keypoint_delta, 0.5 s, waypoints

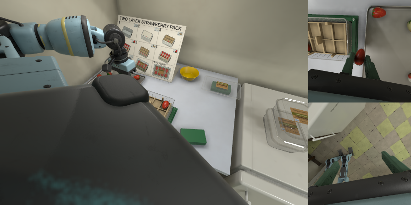R 425 325 -225, 0 100 0, 60 0 -80, 110. L -124 409 463, 9 99 -6, -80 10 59, 26. Base. Head 53 50. Camera 525, 0 76 65, 100 0 0

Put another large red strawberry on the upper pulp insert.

R500500500 L617500442485496505485504521 B500500499
